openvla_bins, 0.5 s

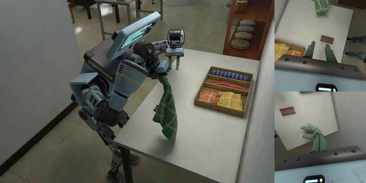R 134 -35 1042, 51 66 55, 75 -4 -66, 2. L 230 -147 1409, -4 100 2, -90 -4 43, 35. Base. Camera 1825, -7 -80 -60

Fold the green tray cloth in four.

124 97 105 128 128 128 0 125 97 105 128 128 128 81 128 128 128
